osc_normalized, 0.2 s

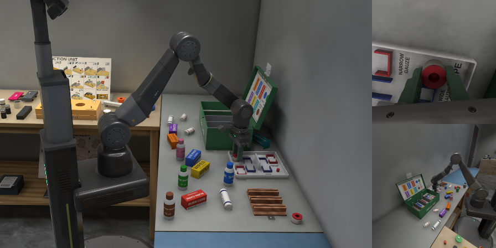R 585 -121 824, 0 0 -100, 12 99 0, 33. Base. Camera -279 -1318 1642, 41 81 -42, 90 -43 4

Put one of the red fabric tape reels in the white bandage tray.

[-0.001, 0.000, 0.002, 0.000, 0.000, 0.000, 0.21, 0.000, 0.000, 0.000]
